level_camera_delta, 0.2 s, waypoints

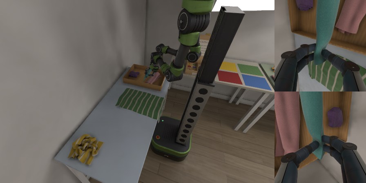R 172 784 1341, -54 82 20, -77 -57 29, 3, tips 0 -11 144, 12 10 147, -12 10 147. L 106 784 1166, -53 82 20, 77 57 -29, 7, tips 0 11 144, 12 -14 147, -12 -14 147. Base. Camera 1760, 0 66 75, 100 0 0

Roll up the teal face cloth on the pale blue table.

R500500500500500500497t500510496i500489495m500489495 L500500499500500500493t500487494i500513494m500512495 B537466500
